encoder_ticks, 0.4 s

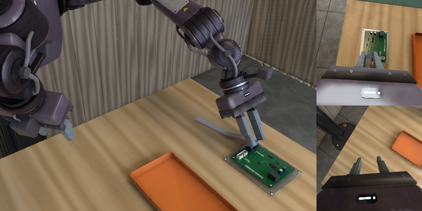R joints 133 19 -146 60 -81 80 0, 560 -204 159, -20 41 -89, 91 42 -1, 46. L joints 106 10 -124 41 -45 18 -57, 808 150 44, 58 -11 -81, -19 -98 0, 24. Torso joints 572. Camera 1022 -454 570, -52 62 -58, 76 65 0
3557,2259,391,2729,1132,2955,2053,46,3250,2167,634,2512,1539,2248,1403,24,572

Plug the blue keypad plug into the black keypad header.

3556,2257,388,2726,1134,2958,2053,46,3245,2168,634,2515,1542,2243,1404,0,572
